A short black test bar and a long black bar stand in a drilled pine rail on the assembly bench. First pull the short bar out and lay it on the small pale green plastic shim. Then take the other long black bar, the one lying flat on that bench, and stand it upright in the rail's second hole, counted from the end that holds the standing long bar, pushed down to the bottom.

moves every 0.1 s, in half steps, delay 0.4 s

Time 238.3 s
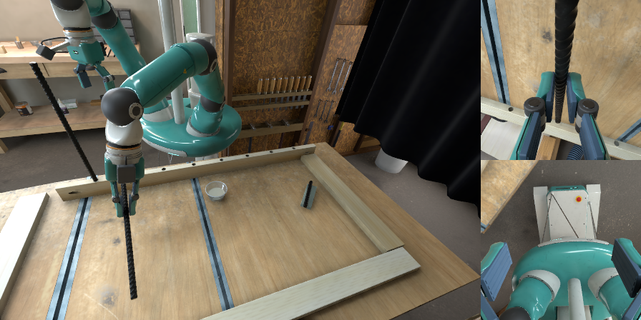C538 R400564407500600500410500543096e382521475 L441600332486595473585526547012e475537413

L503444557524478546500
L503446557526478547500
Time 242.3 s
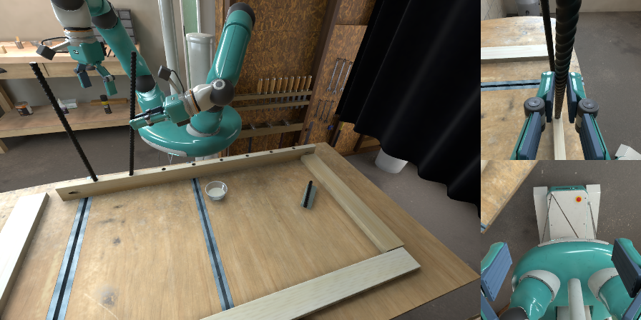C538 R400564407500600500410500543096e382521475 L436570376409534477476501597012e502517452

hold
hold
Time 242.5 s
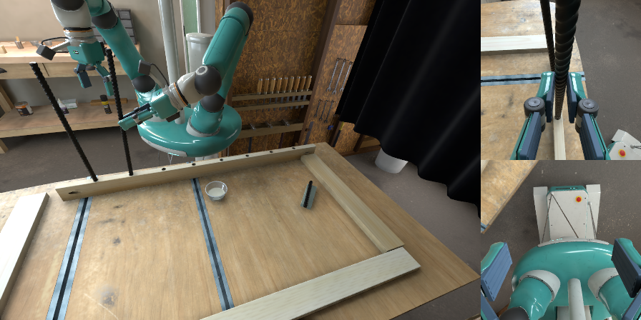C538 R400564407500600500410500543096e382521475 L431570374413545478476501597012e501517452

hold
L502498501
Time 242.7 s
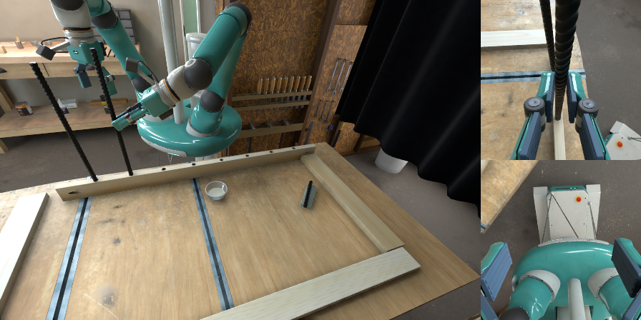C538 R400564407500600500410500543096e382521475 L428569373416550479476500597012e499517450

L500502503
L500504503
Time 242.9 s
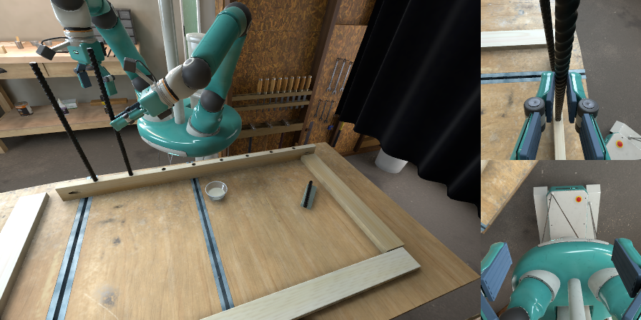C538 R400564407500600500410500543096e382521475 L428569373416550479476500597012e499517450

L500506500
L500508500
L499508502
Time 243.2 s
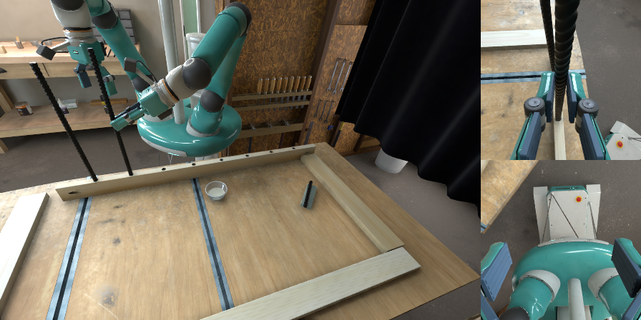C538 R400564407500600500410500543096e382521475 L428570373416550479476500597012e499517450

L500506503
L500506503
